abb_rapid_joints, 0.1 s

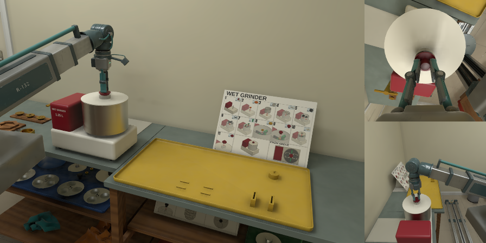R joints -72 106 78 78 0 -107 63, 236 559 292, 0 -1 -100, 14 -99 1, 20. Torso joints 637. Base. Camera 722 -640 654, -11 92 -37, 99 14 5
MoveAbsJ [-71.6,106.4,77.7,77.8,0.1,-106.8,63.4], vmax, fine, tool0;
g_MoveTo 20.3;
Set_torso [636.5];
Set_base [0.0,0.0,0.0];

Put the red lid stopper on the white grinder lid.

MoveAbsJ [-71.6,105.3,76.7,76.7,0.1,-105.7,63.4], vmax, fine, tool0;
g_MoveTo 0.0;
